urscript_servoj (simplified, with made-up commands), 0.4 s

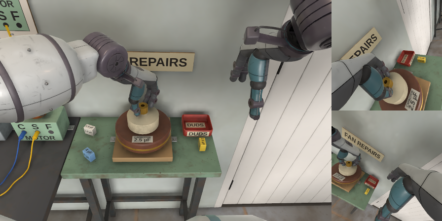R joints 154 27 -79 130 89 -101 102, 505 58 1120, 0 0 -100, 100 0 0, 119, tips 21 -14 152, 30 130 154, 6 130 155. L joints 2 107 38 123 96 -49 11, 641 310 960, 1 2 -100, -82 57 1, 38, tips 21 -29 154, 33 -86 154, 9 -87 154. Torso joints 291. Base. Camera 75 273 1432, 75 -5 -65, -3 -100 4
right: servoj([2.6848, 0.4676, -1.3756, 2.2702, 1.5448, -1.7542, 1.7878])
right: rq_move(0)
right: set_thumb([0.021, -0.014, 0.152])
right: set_index([0.030, 0.130, 0.154])
right: set_middle([0.006, 0.130, 0.155])
left: servoj([0.0385, 1.8680, 0.6550, 2.1540, 1.6721, -0.8474, 0.1923])
left: rq_move(174)
left: set_thumb([0.021, -0.029, 0.154])
left: set_index([0.033, -0.086, 0.154])
left: set_middle([0.009, -0.087, 0.154])
set_torso([0.291])
set_base([0.000, 0.000, 0.0000])

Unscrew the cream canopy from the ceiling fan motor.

left: servoj([-0.1205, 1.9067, 0.7769, 1.9792, 2.1789, -0.9447, -0.6725])
left: set_thumb([0.021, -0.029, 0.153])
left: set_index([0.033, -0.087, 0.154])
left: set_middle([0.009, -0.088, 0.154])
set_base([0.000, 0.000, 0.0002])
